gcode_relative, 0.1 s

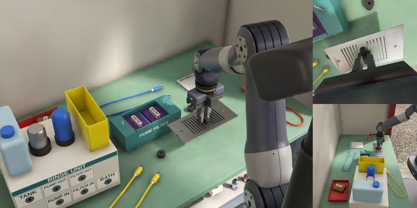R 444 -176 89, 0 0 -100, -13 -99 0, 13. Base. Camera -229 624 1037, 57 -50 -65, -67 -75 0

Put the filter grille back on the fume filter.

G91 G1 X9.9 Y8.9 Z13.1 A0.0 B0.0 C0.0 S0.2
